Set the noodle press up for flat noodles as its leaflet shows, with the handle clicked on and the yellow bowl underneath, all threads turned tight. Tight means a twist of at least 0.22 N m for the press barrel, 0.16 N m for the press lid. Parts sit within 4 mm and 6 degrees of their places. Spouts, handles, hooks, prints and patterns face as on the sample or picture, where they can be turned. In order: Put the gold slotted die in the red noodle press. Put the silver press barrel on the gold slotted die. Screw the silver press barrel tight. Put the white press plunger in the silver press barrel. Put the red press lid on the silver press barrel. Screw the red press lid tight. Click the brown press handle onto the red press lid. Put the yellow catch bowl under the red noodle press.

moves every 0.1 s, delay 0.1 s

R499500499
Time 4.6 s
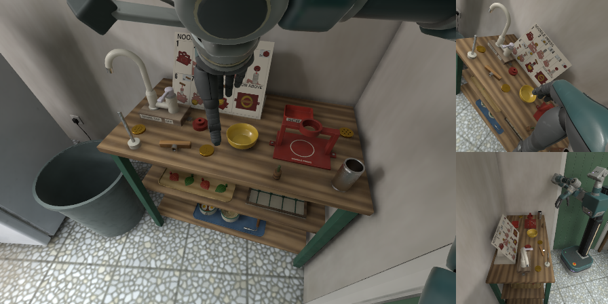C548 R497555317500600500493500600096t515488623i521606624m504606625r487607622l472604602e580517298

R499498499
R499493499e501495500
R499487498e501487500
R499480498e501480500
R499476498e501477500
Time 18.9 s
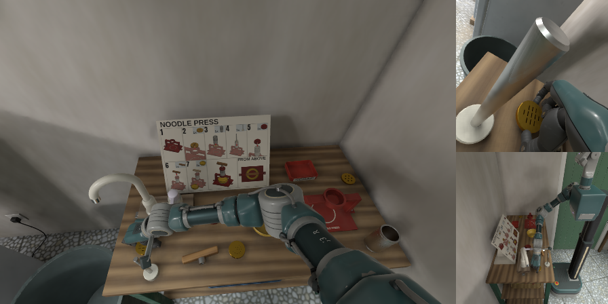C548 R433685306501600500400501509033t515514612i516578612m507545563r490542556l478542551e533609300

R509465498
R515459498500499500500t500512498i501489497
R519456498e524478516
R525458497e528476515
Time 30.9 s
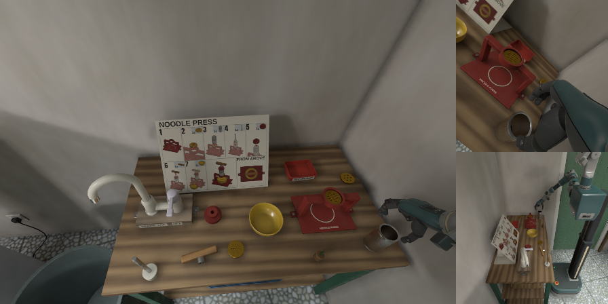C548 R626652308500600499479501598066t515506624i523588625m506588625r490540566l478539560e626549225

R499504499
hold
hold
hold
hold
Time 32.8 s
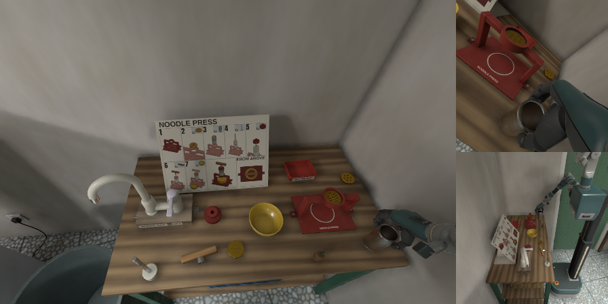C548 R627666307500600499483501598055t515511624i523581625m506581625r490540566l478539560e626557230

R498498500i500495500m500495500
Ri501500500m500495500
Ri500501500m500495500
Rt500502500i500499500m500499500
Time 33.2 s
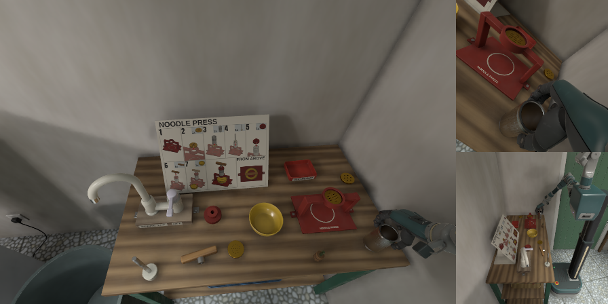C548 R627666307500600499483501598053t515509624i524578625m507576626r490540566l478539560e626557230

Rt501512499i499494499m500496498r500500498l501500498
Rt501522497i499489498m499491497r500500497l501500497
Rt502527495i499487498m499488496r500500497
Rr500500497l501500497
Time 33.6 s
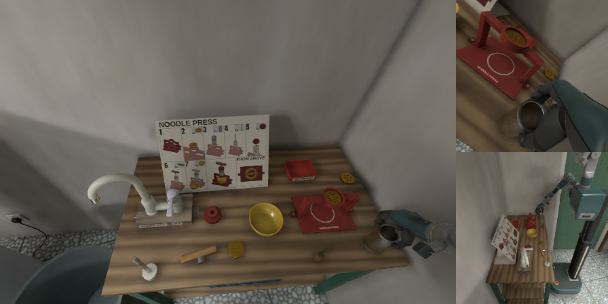C548 R627666307500600499483501598048t515512624i523576625m506575625r490540564l479539558e626557230

Rt502527495i499486498m500486496r500500497
Rr500500497l501500498
Rr500500497l500500498
hold
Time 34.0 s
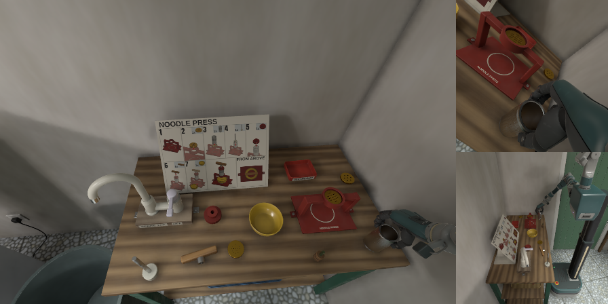C548 R627666307500600499483501598048t515512624i524576625m506574625r490540561l479539555e626557230

Rr500501497l500500498
hold
R498498499
Rt501527495r499501498l500501499
R497492500
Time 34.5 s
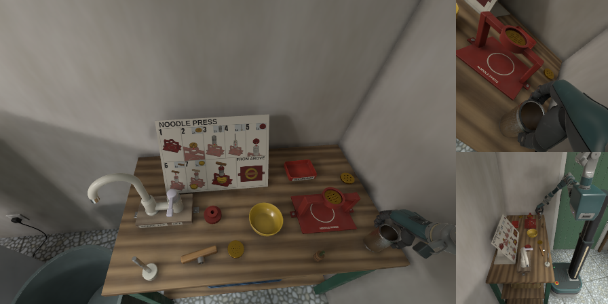C548 R627666307500600499483501598048t515512624i524576625m506574625r490541557l479539552e626557230

R494482502
R489469507501499500500r500502499l500501499
R482459511500498500500
R475453517500495500500
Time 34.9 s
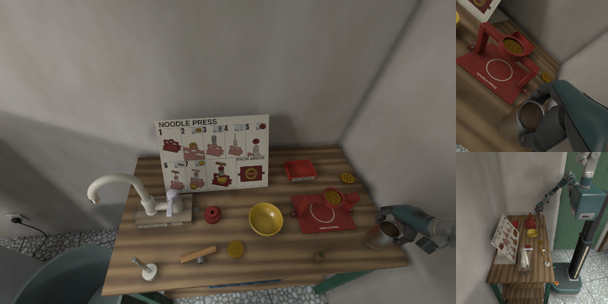C548 R625658309500600500482500598048t514512624i524576625m506574625r490543556l478541551e626553229

R472452520500494500500
R470453524501492500500
R469456526500491500500
R465461529500491500500
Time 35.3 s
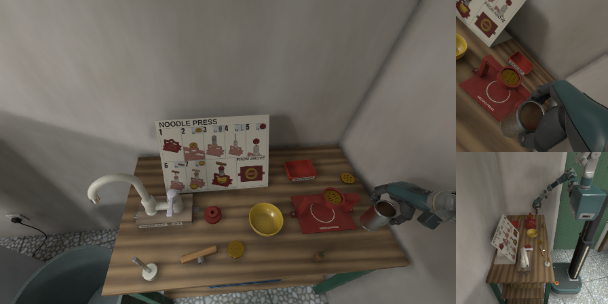C548 R615639317501600500472500596048t514512624i524576625m506574625r490543556l478541551e625545228

R462468531500493500500
R459476532500494501500
R459482532500495501500
R465491527501496500500
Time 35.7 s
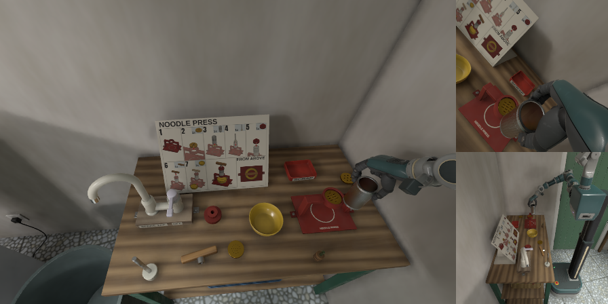C548 R600628330500600499463501593048t514512624i524576625m506574625r490543556l478541551e626548233

R475501518501496500500
R485507508500496500500
hold
hold
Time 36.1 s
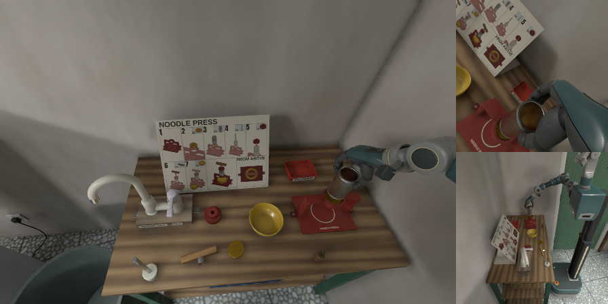C548 R591629337500600499458501591048t514512624i524576625m506574625r490543556l478541551e626556241

R499498499501500500500
hold
R499499499
R500500499
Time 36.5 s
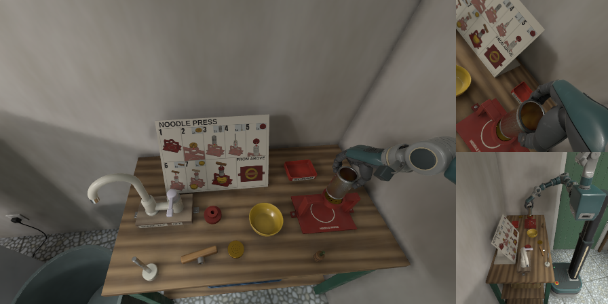C548 R591629337500600500458500591048t514512624i524576625m506574625r490543556l478541551e626556242

R504503499499500502500
R507506500498500503500
R506510501498500503500
R501511500t503527495i498486497m500487497l500501500
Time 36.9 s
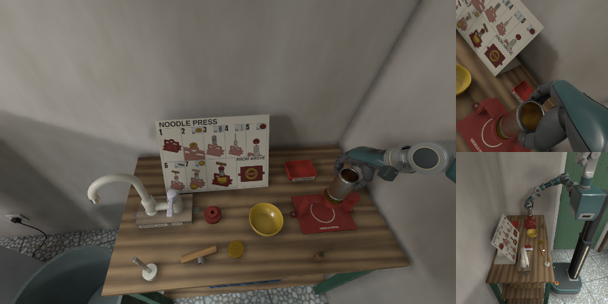C548 R594631337497600498458501591048t514512624i524576625m506574625r490543556l478541551e626556242

R498511499
R498508498
R499504499
R499501499
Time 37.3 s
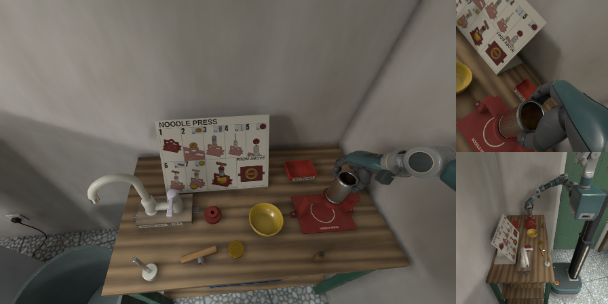C548 R594635337497600498458501591048t515512624i523576625m506574626r490543556l478542551e626558243

hold
hold
R499500498500500501500
R500501497t501521497i499489498m500490497
R501500498501501501500t499507500i500497500m500497500
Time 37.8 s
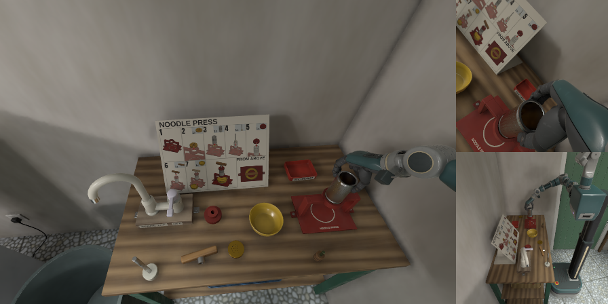C548 R594635337496600497457501591048t517512624i523576625m507573625r490543556l478542551e626558244

Rt499500500i500501500m500501500
Rt499499500i500501500m500502500
R500500499500499500500t499499500i499502500m500502500
Rt499498500i499502500m500502500
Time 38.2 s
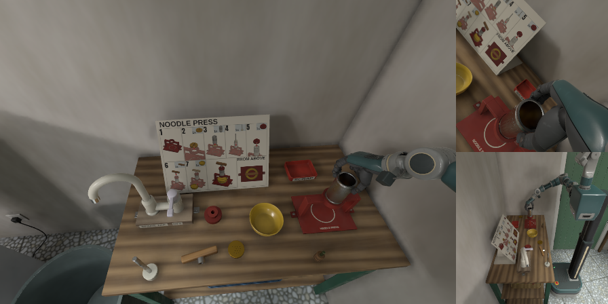C548 R594635337495600498458500591051t516510624i524578625m507576626r490543556l478542551e626558243

R498499499500500500500t499495500i500505500m500507500r500499501l500499501
R497499498501501498500t500494500i500508500m500511500r500499502
R498500498501500497500t500497500r500498506l500499504
R498501497501500496500t500500499r500499504l502497505
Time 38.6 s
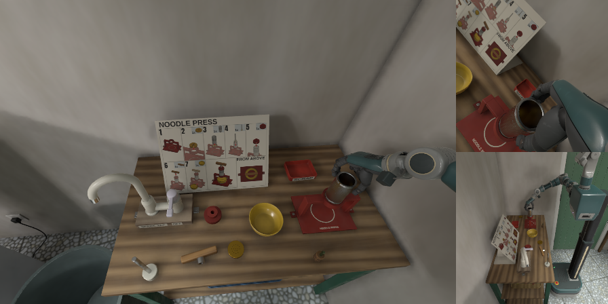C548 R594635337496600498458500591062t515506625i523584626m507583626r490542557l477541551e626558243

R498501498501500497500t500504500i500497500m500496500r500498508l501498507
R498500498501501498500t500506500i500496500l501499505
Rt500506501i501496500m500495500
R499500498500500499500t500505500i500496500m500494499
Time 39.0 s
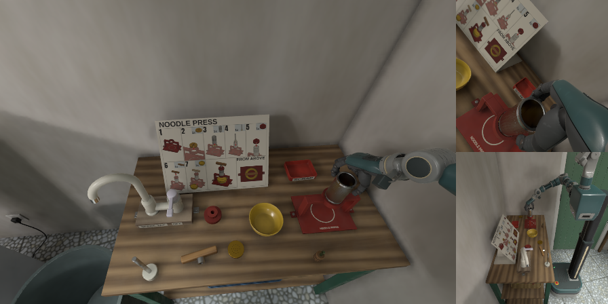C548 R594636336500600500458500591060t515509624i523584626m507584626r490540565l479539559e626557243

R498500499500499500500t499504500i500495500m500494500
R498499499t499503500i500495500m500494500
Rt500499500i500501500m500495500
Rt500505499i500498499m500498499r500500499
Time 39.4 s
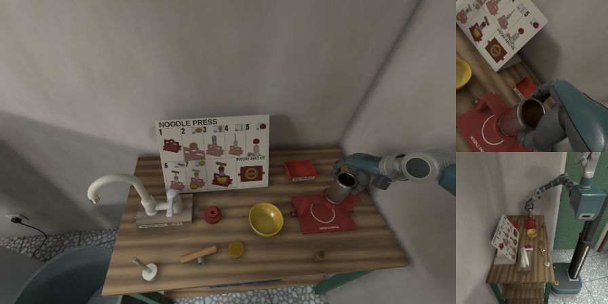C548 R594636336500600500458500591051t515513625i524580626m507577626r490540566l479539560e626557243

Rt501516498i499493499m499494498r500500497l500501498
Rt502526495i499488498m499490496l501500497
Rt502526495i499488499m500488497r500500497l501500497
Rt502526494i499486498m500486496r500500497l501501497
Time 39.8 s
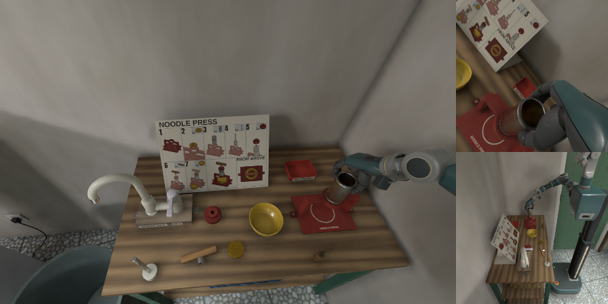C548 R594636336500600499458500591047t515515624i523579625m506576625r490540564l479539557e626557243

Ri499485498r500500497l501500498
Rr500500497l500500498
R498500498r500500497l500500498
hold
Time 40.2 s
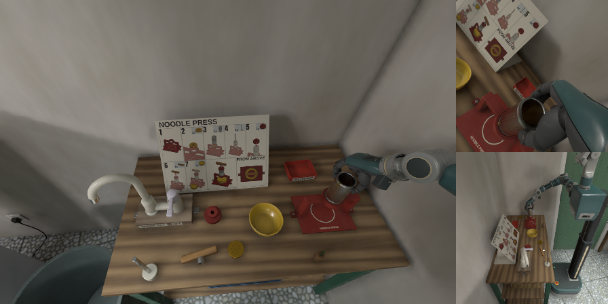C548 R594636336500600500458500591047t515515624i524579625m506576625r490540560l479539554e626557243

Rr500501498l500501498
hold
hold
R499500498500512499500r500501499l500501499
R499500497499524499500
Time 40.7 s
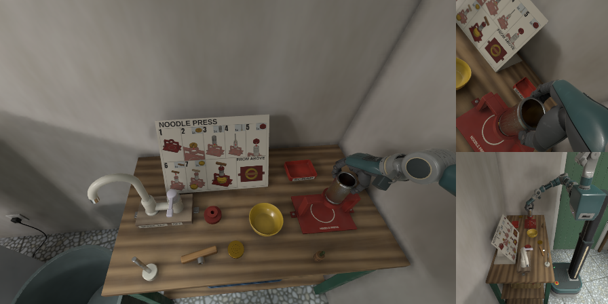C548 R594636336500600500459500591047t515515624i524579625m506576625r490540558l478541552e626557242

R499500497499530500500
R499500497500532500500r499501499
R499500497500536500500
R499500498500539500500
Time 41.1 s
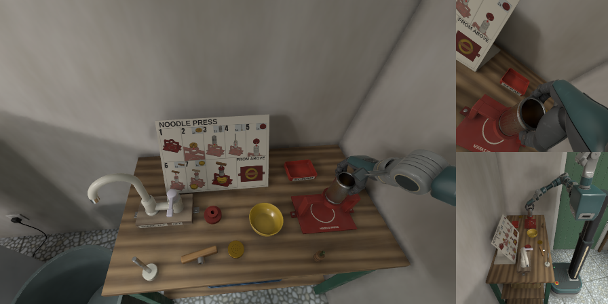C548 R594636336500600500499500600047t514516624i524579625m506576625r490542556l478541551e626556242

R500500498499544500500
R500500498499550499500
R500500498499555499500
R500500498499557499500t504527494m500489497r500501499
